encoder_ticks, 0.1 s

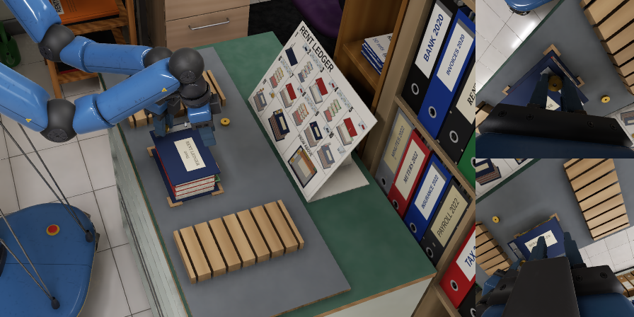R joints -7 36 87 0 -110 3, 656 -147 240, 23 3 -97, 7 -100 -1, 34. L joints -26 26 82 0 -108 -4, 535 -10 118, 0 0 -100, 50 86 0, 26. Torso joints 803. Base. Camera 663 -1153 1309, 4 66 -75, 100 -1 5
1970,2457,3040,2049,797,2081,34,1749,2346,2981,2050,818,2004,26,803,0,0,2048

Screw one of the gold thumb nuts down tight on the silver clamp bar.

1970,2457,3041,2049,796,2081,34,1749,2346,2983,2050,815,1674,0,803,0,0,2048
